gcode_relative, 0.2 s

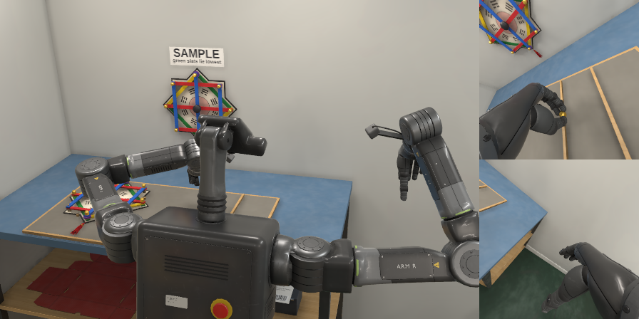R 365 -413 277, 0 0 -100, 100 0 0, 96, tips 15 -12 123, 21 106 124, 4 106 125, -13 107 122, -28 104 102. L 578 203 75, 1 0 -100, -95 -30 -1, 7, tips 15 -35 124, 24 -57 126, 7 -56 126, -10 -42 59, -22 -41 54. Base. Camera -858 -352 853, 88 26 -39, 28 -96 -3

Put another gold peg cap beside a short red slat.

T2 G91 G1 X-18.1 Y42.8 Z-0.2 A0.1 B0.3 C-0.3 S0.0
